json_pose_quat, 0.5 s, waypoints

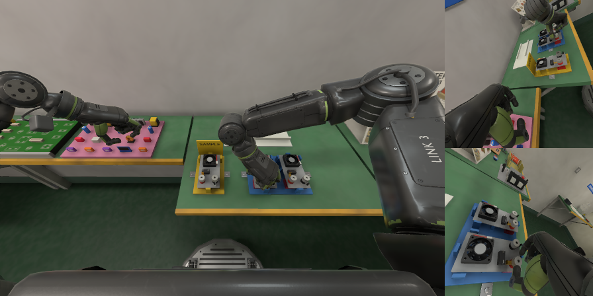R 336 -125 49, 1 0 -100, -44 -90 0, 12, tips 18 28 107, 17 66 108, 6 43 74, -10 40 66, -21 40 60. L 421 303 149, 0 0 -100, -57 82 0, 15, tips 17 -26 106, 17 -68 108, 6 -44 74, -10 -40 66, -21 -39 60. Base. Head 0 50. Camera 99 2 494, 64 0 -77, 0 -100 0
{"right": {"position": [0.336, -0.125, 0.049], "rotation": [0.000, 0.974, -0.227, 0.003], "gripper": 0.012, "thumb": [0.018, 0.028, 0.107], "index": [0.017, 0.066, 0.108], "middle": [0.006, 0.043, 0.074], "ring": [-0.010, 0.040, 0.066], "little": [-0.021, 0.040, 0.060]}, "left": {"position": [0.421, 0.303, 0.149], "rotation": [0.002, 0.299, -0.954, 0.000], "gripper": 0.015, "thumb": [0.017, -0.026, 0.106], "index": [0.017, -0.068, 0.108], "middle": [0.006, -0.044, 0.074], "ring": [-0.010, -0.040, 0.066], "little": [-0.021, -0.039, 0.060]}, "base": [0.000, 0.000, 0.000], "head": [-0.002, 0.872]}

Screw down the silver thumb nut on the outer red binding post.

{"right": {"position": [0.335, -0.124, 0.049], "rotation": [-0.001, 0.967, -0.256, 0.002], "gripper": 0.004, "thumb": [0.017, 0.032, 0.107], "index": [0.018, 0.058, 0.108], "middle": [0.006, 0.044, 0.074]}, "left": {"position": [0.421, 0.303, 0.148], "little": [-0.021, -0.039, 0.059]}}
